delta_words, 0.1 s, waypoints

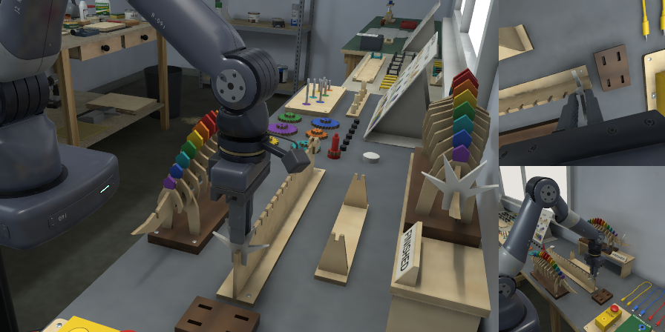R 1 372 586, 0 100 0, -35 0 -94, 15. Base. Camera 491, 2 42 91, 100 -4 0

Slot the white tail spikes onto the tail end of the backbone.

R down 11 tipaway 0 B500500500
